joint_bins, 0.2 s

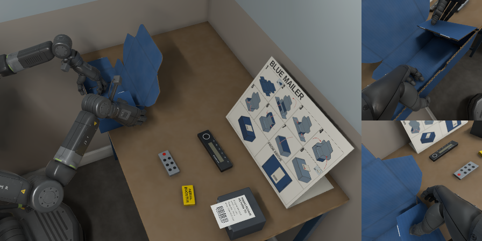R joints 35 17 -29 86 18 -71 107, 614 -126 944, 40 66 -63, 54 -73 -42, 83, tips 16 -4 124, 21 94 126, 4 94 125, -13 95 122, -27 93 108. L joints 41 12 -31 73 39 -79 0, 540 87 885, -26 -5 -96, -85 49 20, 50, tips 16 -18 124, 21 -77 125, 5 -89 123, -12 -78 122, -28 -79 109. Torso joints 385. Base. Camera 243 -923 1941, 38 50 -78, 80 -60 0

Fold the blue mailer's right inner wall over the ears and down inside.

127 130 129 127 134 138 122 231 128 126 128 128 130 128 128 130 128 128 130 128 128 130 127 128 128 128 128 128 128 128 133 128 128 128 128 127 128 128 128 128 128 128 128 128 128 128 128 128 128 128
